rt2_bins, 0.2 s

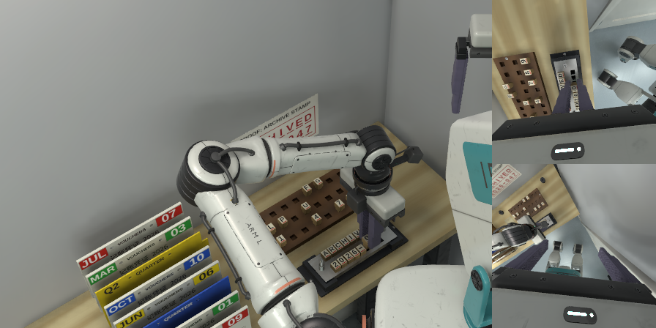R 439 -32 1188, 0 0 -100, 0 -100 0, 128. L 422 163 837, 0 -1 -100, -77 -63 1, 16. Camera -490 201 2149, 63 13 -76, 10 -99 -9

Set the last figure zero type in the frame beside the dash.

0 128 128 128 128 128 128 0 128 128 120 128 128 128 255
